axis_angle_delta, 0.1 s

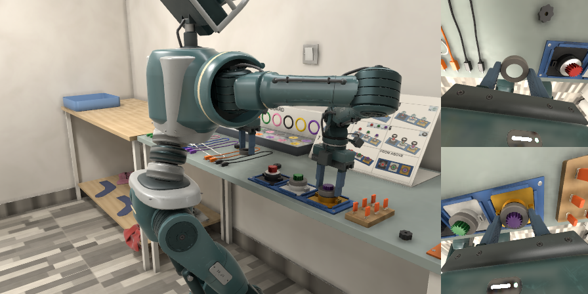R 339 -235 44, -8 3 -100, 19 -98 -4, 55. L 278 132 82, -1 0 -100, 1 -100 0, 55. Base. Camera -372 -1037 456, 41 87 -26, 90 -43 -3

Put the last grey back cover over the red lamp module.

right position: 0.0 0.0 -0.3; gripper: 4.9
left gripper: 4.9
base: 0.0 0.0 0.0
